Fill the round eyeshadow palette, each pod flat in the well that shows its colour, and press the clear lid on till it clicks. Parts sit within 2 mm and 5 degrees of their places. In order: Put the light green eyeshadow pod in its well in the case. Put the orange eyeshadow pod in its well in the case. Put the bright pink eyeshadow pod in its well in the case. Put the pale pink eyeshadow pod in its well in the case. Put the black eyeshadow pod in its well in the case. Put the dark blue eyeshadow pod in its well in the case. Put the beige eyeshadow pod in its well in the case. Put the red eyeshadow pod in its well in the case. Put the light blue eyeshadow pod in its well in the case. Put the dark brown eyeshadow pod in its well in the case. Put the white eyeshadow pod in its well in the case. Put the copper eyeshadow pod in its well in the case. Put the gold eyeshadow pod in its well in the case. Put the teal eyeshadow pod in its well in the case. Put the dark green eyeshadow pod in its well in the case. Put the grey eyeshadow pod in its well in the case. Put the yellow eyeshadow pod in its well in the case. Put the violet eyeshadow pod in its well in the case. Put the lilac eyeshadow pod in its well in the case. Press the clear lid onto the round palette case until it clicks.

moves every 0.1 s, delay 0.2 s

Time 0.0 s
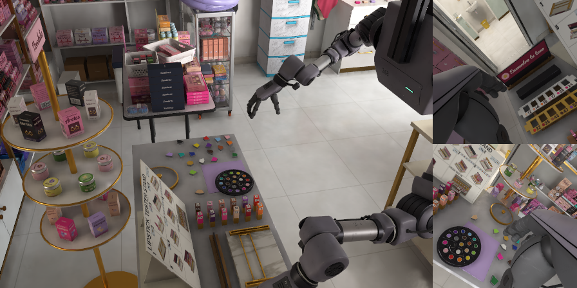C535 R548699586500600500402500479096t515488623i526605624m505606625r484606622l460602603e638644640 L532714378500600500598500521096t515512623i526395624m505394625r484394622l460398603e627673418

hold
Rm500498500
Rm500481499r501490501l500498501
Rm500456485r504458494l505476507
Rm500444462r505436467l511447495
Ri500499500m500457456r504447447l512439467
Rm500481467r501476456l508460453
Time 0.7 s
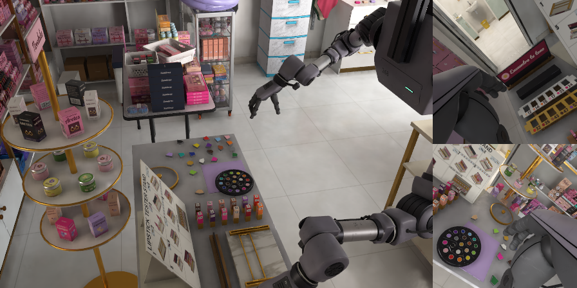C535 R548699586500600500402500479081t515488623i526605624m505563611r488565615l466577610e638644640 L532714378500600500598500521096t515512623i526395624m505394625r484394622l460398603e627673418

Rm500495486r500496477l502488464
Ri500501500m500499493r500499493l499501484
Ri500499501m500500496r500500495l500501494
R497507506t500503501i499492501 L497497508501501502500
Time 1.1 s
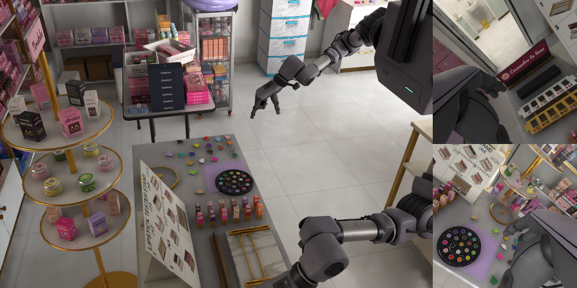C535 R548699586500600500402500479071t515488623i526605624m505543578r489539570l473538563e638644640 L532713378500600500598500521096t515512623i526395624m505394625r484394622l460398603e627673418

R492517516t500507501i499488501 L492492521501503504500
R486528526t500510501i499487500l500500499 L489488534502505507500
R481537534t500511501i499489496 L487484542503506509500
R480542538t500510498i499490491 L489479546504506510500
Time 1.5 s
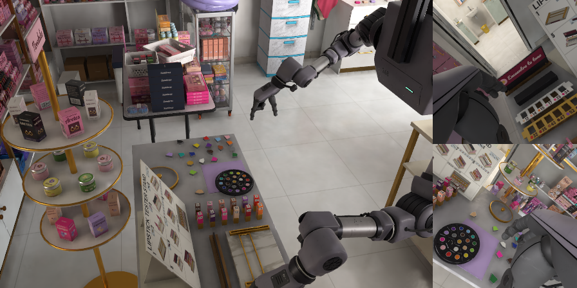C535 R545706593501600500402501479059t515494624i525593626m505544575r489540567l473538560e638645639 L528710386494600502598506517096t515512623i526395624m505394625r484394622l460398603e628675421

R478544541500501501500t500511493i499490487 L489474551505506511500
R479542540t500511489i499491488 L491471552505506512500
R479543539t500511486i499491493 L494467551505506513500
R483536532t500510490i500496497 L498466548506506513500
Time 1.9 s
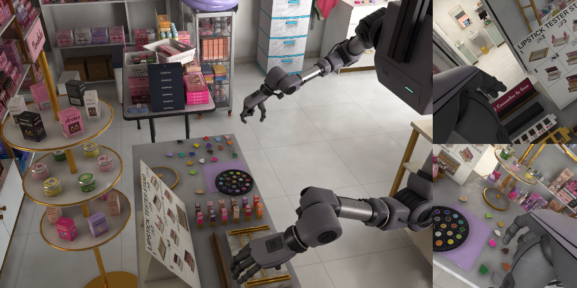C535 R536725609500600499402500480037t515509619i524579613m505544575r489540567l473538559e636656632 L523699407478597508597521509096t515512623i526395624m505394625r484394622l460398603e630680432

R487526523t500509494i500497499 L501464546506505513500
R493515513501501500500t500503498i500498499 L504464541506504512500
R497505505t500503500 L506466534506503511500
Rt500503499i500497499m500500499r500500499 L507469527505503510500
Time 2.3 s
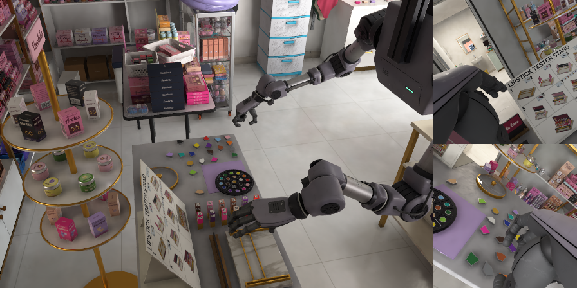C535 R530736620500600499402500480024t515519608i523573610m505544575r489540566l473538559e631663625 L523684427461591517592539505096t515512623i526395624m505394625r484394622l460398603e632683444

Rt500501500i500499500 L507474522504502508500
R500500500t500503499i500497499 L505482514503501506500
Rt500499500i500501500 L502493506
hold
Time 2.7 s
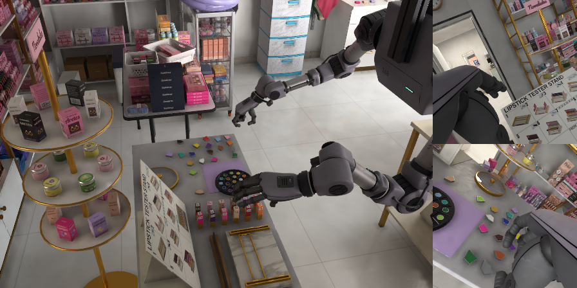C535 R530736620500600500402500480021t515521608i523571609m505544574r489540566l473538559e631663625 L525673436451584523587549505096t515512623i526395624m505394625r484394622l460398603e634685451

Ri500501501
hold
B500496506
B499487521
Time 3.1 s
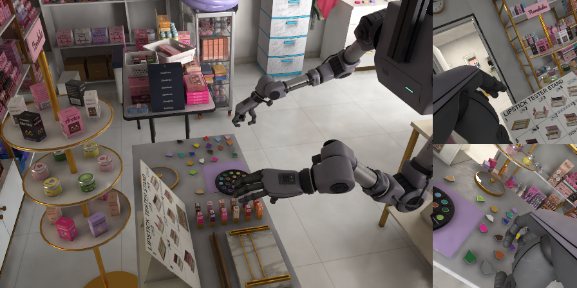C535 R530737620500600500402500480022t515521608i523572609m505544574r489540566l473538559e631663625 L525672437451584523587550505096t515512623i526395624m505394625r484394622l460398603e635685451

B498477536
L500500501 B498474542
B498479533
B499489517
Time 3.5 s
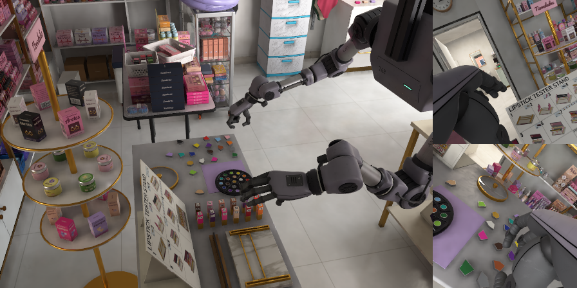C535 R520736616500600500404500472022t515521608i523571610m505544574r489540566l473538559e620663630 L531673434449584519586550513096t515512623i526395624m505394625r484394622l460398603e639685458

B498491514
B497485526
B495476539
B495475540
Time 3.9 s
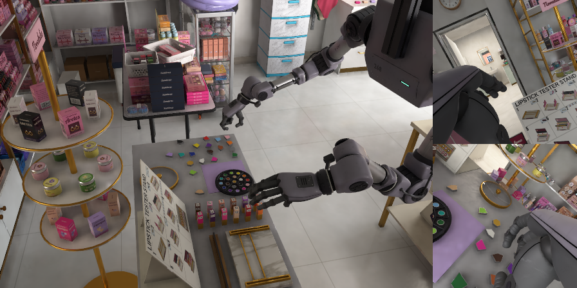C535 R513737613500600500406500466022t515521608i523571610m505544574r489540566l473538559e612663634 L536672431448584515585550518096t515512623i526395624m505394625r484394622l460398603e642685462

B496483527
B498491514
B497489518
B494482531
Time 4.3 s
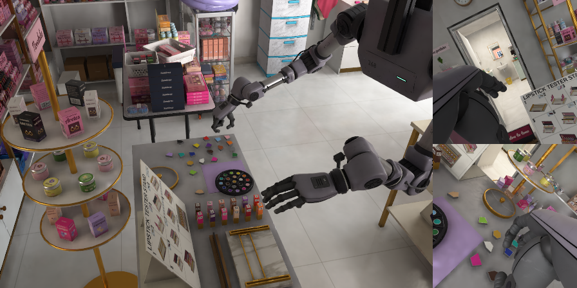C535 R504737608500600500410500457022t515521608i523571610m505544574r489540566l473538559e601663638 L544672429446584511583550526096t515512623i526395624m505394625r484394622l460398603e646685470

B492476540
B492479536
B495487521
B497492513
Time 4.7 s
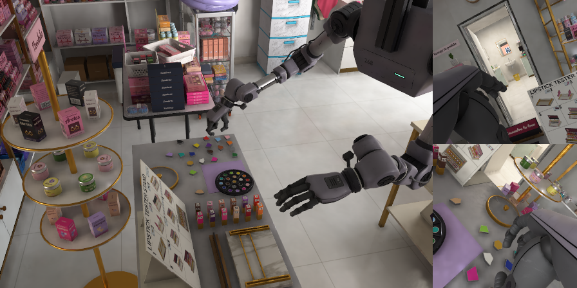C535 R496736603500600500414500449022t515521608i523571610m505544574r489540566l473538559e590663641 L553672428445584506580550534096t515512623i526395624m505394625r484394622l460398603e652685478

B495487522
B491480536
B489477540
B491483530
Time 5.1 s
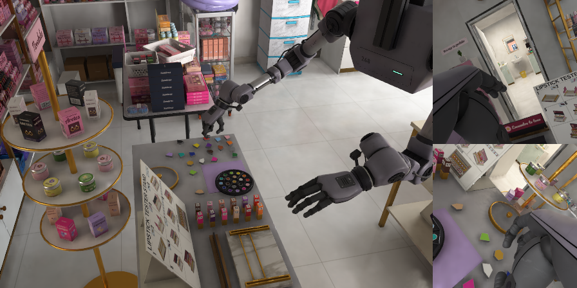C535 R492737597500600500418500443022t515521608i523571610m505544574r489540566l473538559e582663643 L560672428445584502577550539096t515512623i526395624m505394625r484394622l460398603e655685485

B495490517
B495491516
B491485528
B487479539
